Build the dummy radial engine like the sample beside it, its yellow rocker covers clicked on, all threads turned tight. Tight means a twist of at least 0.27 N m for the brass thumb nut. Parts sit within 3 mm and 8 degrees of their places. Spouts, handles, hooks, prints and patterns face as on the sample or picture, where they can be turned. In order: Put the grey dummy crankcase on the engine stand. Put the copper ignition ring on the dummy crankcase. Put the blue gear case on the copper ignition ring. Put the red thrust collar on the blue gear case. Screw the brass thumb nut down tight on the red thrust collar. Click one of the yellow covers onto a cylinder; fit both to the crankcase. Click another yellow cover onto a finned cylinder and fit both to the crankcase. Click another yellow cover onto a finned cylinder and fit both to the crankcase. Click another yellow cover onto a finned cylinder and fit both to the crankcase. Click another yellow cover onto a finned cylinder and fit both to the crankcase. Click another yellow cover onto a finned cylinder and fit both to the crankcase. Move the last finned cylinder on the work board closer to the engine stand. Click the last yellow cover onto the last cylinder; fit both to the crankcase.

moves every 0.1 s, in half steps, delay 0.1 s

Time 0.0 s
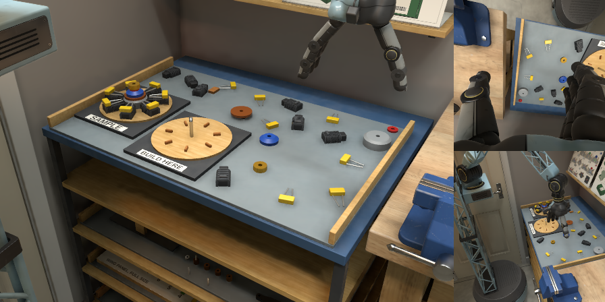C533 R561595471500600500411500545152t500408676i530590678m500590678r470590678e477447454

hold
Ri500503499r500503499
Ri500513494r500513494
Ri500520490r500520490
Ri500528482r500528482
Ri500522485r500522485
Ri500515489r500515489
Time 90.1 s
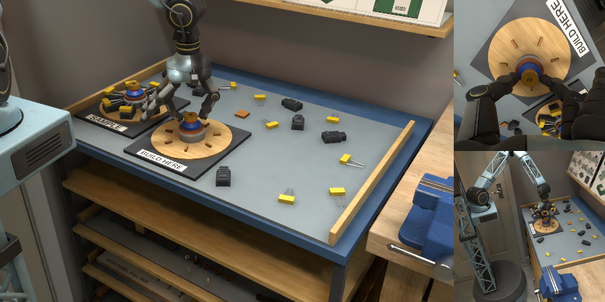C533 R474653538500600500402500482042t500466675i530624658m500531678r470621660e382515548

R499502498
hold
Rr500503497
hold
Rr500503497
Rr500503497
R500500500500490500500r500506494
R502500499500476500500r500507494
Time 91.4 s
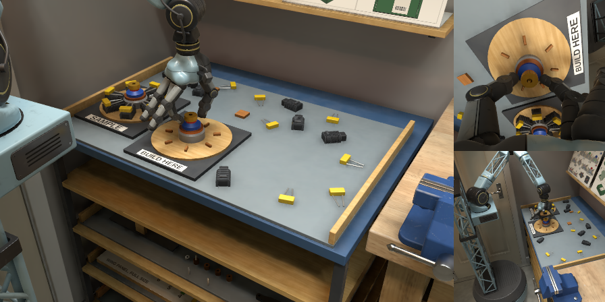C533 R474654538500600500424500435042t500466675i530624657m500531678r470621660e386510544

R500498500500408500500e527466475
R500498500500406500500
R500500500500406500500r500501499e529468474
R502500499500406500500
R500498500501406502500
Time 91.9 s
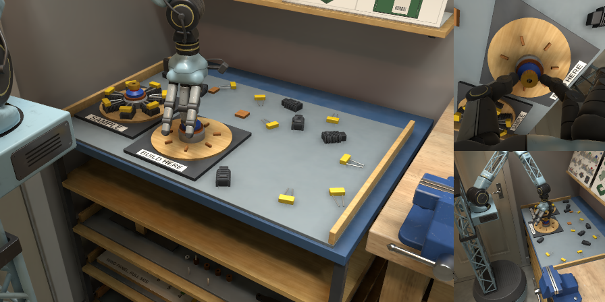C533 R474654538500600500497500400042t500466675i530624657m500531678r470625657e394501537

R500498500501404502500e534468471
R500498500500404500500
R500500500500402500500
R500500500500400500500
R502498499503402501500t500501500m500498500
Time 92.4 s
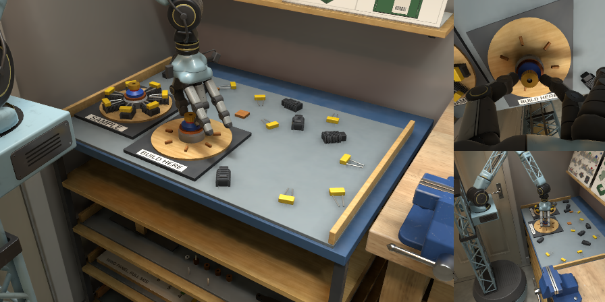C533 R474654538500600500575500434042t500466675i530624657m500531678r470625657e403493529

R500498500501418502500t500504501m500495500e532480472
R500498500500440500500t500504500m500495500
R498502501500466500500t500504500m500495500
R500500500t500505500m500495500
Rt500505500m500499500
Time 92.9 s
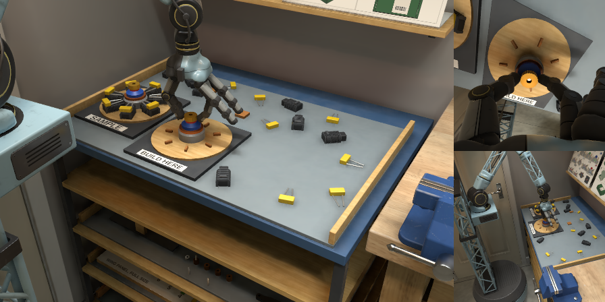C533 R474654538500600500597500475033t500470676i530624657m500526678r470625657e409490524

R500500500500504500500t500505499i500499501m500492498r500499501
R500500500500514500500t500515495i500494505m500476491r500495504
R500500500500526500500t500524490i500493506m500462482r500493506
R500500500500534500500t500527489i500492506m500460480r500493506
R499498498500534500500t500528488i500492506m500459479r500492506
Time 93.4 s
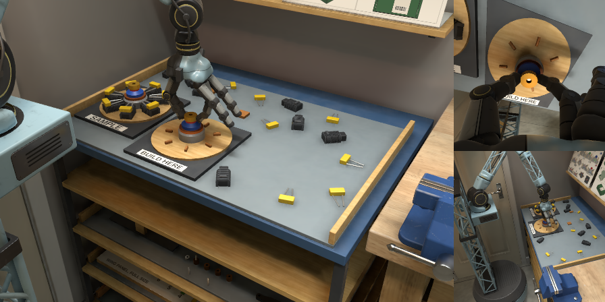C533 R474654538500600500592500461029t500472675i530618662m500524678r470619662e407491526

R499498498500530500500t500527489i500492506r500492506
R500498500500522500500i500492505r500492506
R500498500500514500500i500492505r500492505
R500498500500508500500i500492505r500492505
R499498498500504500500i500492505r500493504
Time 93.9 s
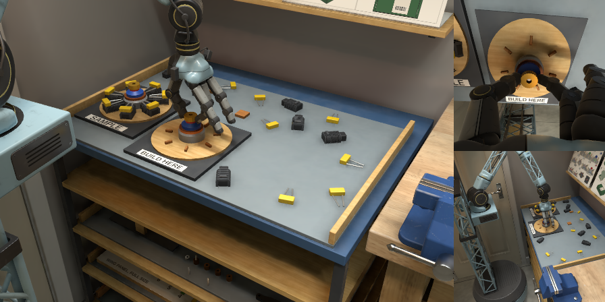C533 R474654538500600500583500445028t500473675i530606670m500524678r470607670e405492527

Ri500492505r500493504
Ri500492504r500494503
hold
R500498500500506500500r500496502
R500498500500528500500i500497501r500496502
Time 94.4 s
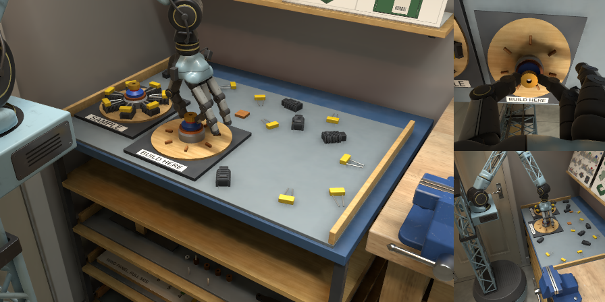C533 R474654538500600500582500443028t500473675i530596676m500524678r470599675e405492528

R500498500500554500500e475518521
R500498500500572500500
R500498500500574500500
R500498500500556500500
R500498500500532500500
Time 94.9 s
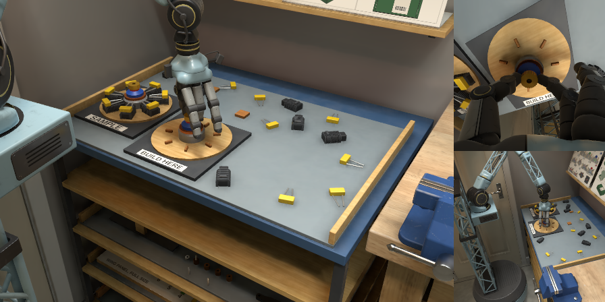C533 R474654538500600500542500409028t500473675i530594676m500524678r470596676e399497533

R500498500500516500500
R500498500500508500500
R500498500500504500500
hold
hold
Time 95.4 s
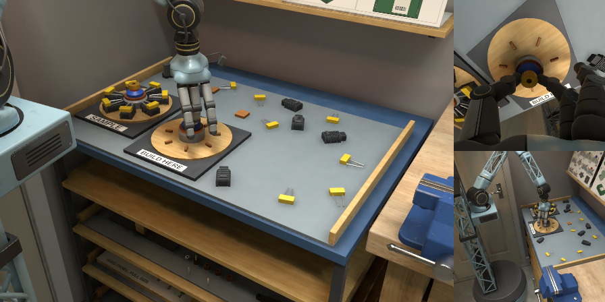C533 R474654538500600500535500406028t500473675i530594676m500524678r470596676e398497534

hold
hold
R498498501
R498496501
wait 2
R500498500501528502500
R500498500501558502500e477520520
R498496501500574500500
R498498501500574500500
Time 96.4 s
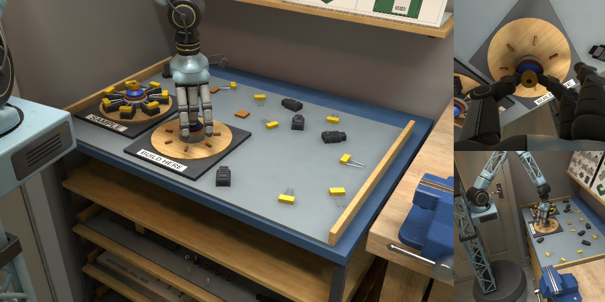C533 R474654538500600500510500400028t500473675i530594676m500524678r470596676e394501537

R498498501500556500500
R500496500500534500500
R500496500500518500500
R500498500500510500500
R500498500500506500500
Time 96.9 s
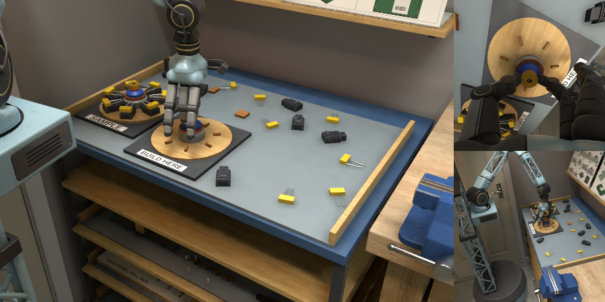C533 R474654538500600500474500403027t500474675i530594676m500524678r470596676e391504540

hold
hold
R500496500502518499500
R500498500502536499500
R500498500500548500500e481518516
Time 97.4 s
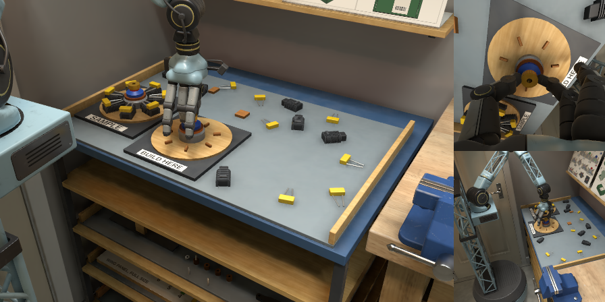C533 R474654538500600500466500406027t500474675i530594676m500524678r470596676e390504540

R501498502500548500500
R501498502500536500500
R500498500500522500500
R500498500500512500500
hold
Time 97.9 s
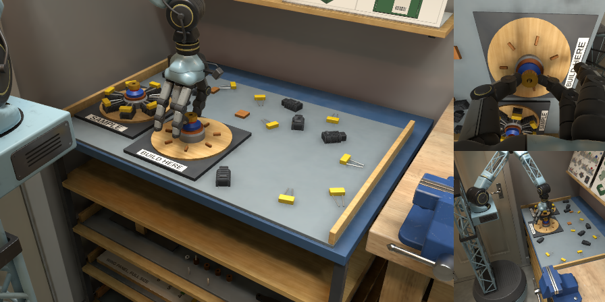C533 R474654538500600500441500420026t500474675i530594676m500524678r470596676e387508543

R500498500502504499500
hold
R500498500500504500500
hold
hold
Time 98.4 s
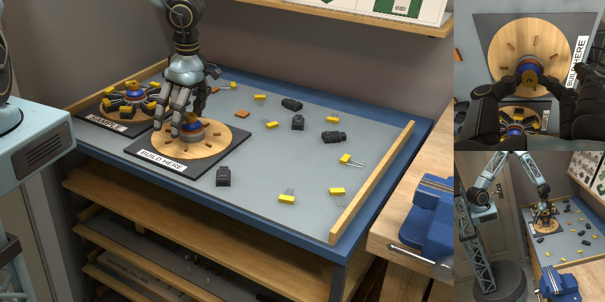C533 R474654538500600500439500420026t500474675i530594676m500524678r470596676e387508543

R500498500502520499500
R500498500502536499500e487514510
R500498500500546500500
R501498502500546500500
R500498500500536500500
